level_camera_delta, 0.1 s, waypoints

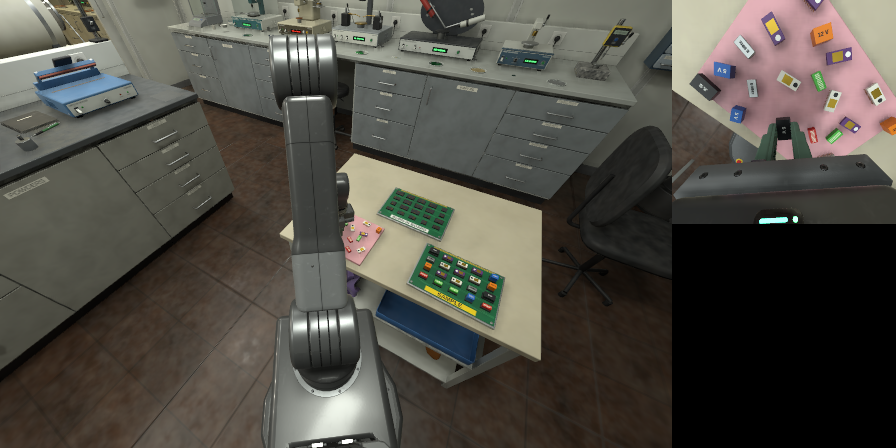R 3 691 567, 0 100 0, 96 0 28, 19. Base. Camera 737, 0 75 66, 100 0 0

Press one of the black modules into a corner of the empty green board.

R510483507500501500481 B500500500
